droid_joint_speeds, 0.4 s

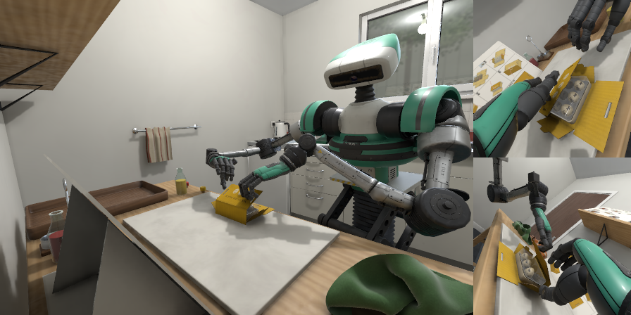R joints 46 56 -34 81 143 -70 -98, 538 -211 942, 26 68 -69, -7 72 69, 42, tips 15 18 125, 21 75 126, 4 75 125, -12 76 122, -27 78 109. L joints 49 19 -50 116 15 -81 39, 515 -40 916, 23 -11 -97, -89 37 -26, 0, tips 65 -96 80, 23 -80 105, 4 -84 111, -13 -78 106, -32 -69 91. Torso joints 218. Base. Camera 877 510 1162, -46 -87 -16, -88 48 -5

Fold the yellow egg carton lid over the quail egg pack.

[0.20, -0.19, -0.21, -0.27, -0.02, 0.20, 0.49, 0.57, 0.000, 0.000, 0.000, 0.000, 0.000, 0.000, 0.000, 0.000, 0.000, 0.000, 0.000, 0.000, 0.000, 0.000, 0.000, -0.01, 0.00, -0.01, -0.01, -0.01, 0.01, 0.00, 1.00, 0.000, 0.000, 0.000, 0.000, 0.000, 0.000, 0.000, 0.000, 0.000, 0.000, 0.000, 0.000, 0.000, 0.000, 0.000, 0.004, 0.000, 0.000, 0.000]
